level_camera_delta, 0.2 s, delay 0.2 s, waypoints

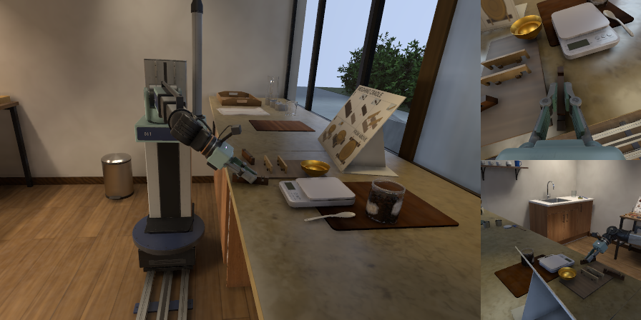R 47 327 769, 83 56 -3, -11 12 -99, 11. Base. Camera 352, 2 34 94, 100 -5 0

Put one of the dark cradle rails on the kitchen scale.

R500485500500500500489 B501500500
